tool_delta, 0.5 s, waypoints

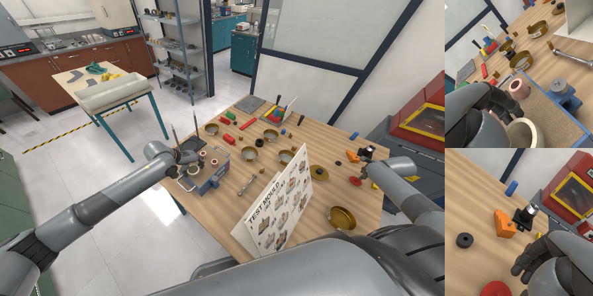R 705 644 387, 0 100 2, 75 -1 66, 29, tips 17 24 124, 26 70 125, 6 69 125, -13 40 67. L -135 587 379, 0 100 0, -74 0 -67, 64, tips 16 -6 124, 27 -87 125, 6 -87 125, -13 -40 67. Base. Head -14 49. Camera 1566, 0 75 66, 100 0 0

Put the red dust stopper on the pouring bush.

R499497543501499500501t500500500i500500500m500500500r500500500 L500500500500500500501t500500500i500500500m500500500r500500500 B500500500 E501500
